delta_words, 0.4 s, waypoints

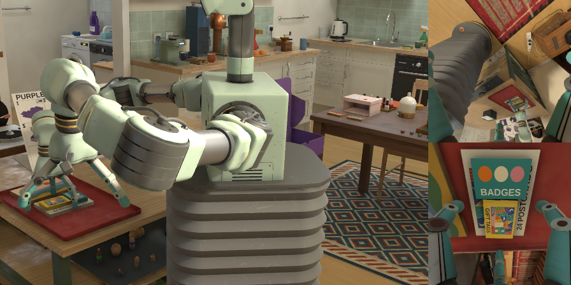R -476 664 1477, 0 100 0, 24 0 -97, 137, tips 0 -76 147, 66 38 146, -68 39 146. L -259 418 971, -2 98 21, -81 10 -57, 142, tips 0 109 127, 95 -55 129, -95 -55 129. Base. Camera 1587, 1 30 95, 100 -3 0

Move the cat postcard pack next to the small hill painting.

R right 15 down 1 away 15 tipaway 0 close 2t500501500i500500500m502498501 L right 0t500500500i501500499m500500500 B500500500
